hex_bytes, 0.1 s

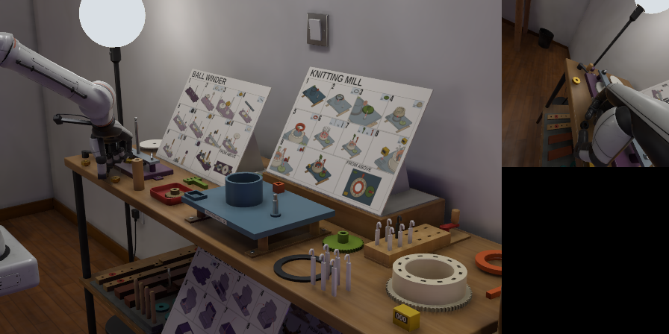R -436 640 1995, 0 100 0, 0 0 100, 13, tips 25 42 155, 25 91 156, 9 61 105, -14 57 93, -30 56 84. Base. Camera 638, -1 30 96, 100 2 0

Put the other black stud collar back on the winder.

800800800800800800E8D80181B800800800800800800800800800800800800800800800800
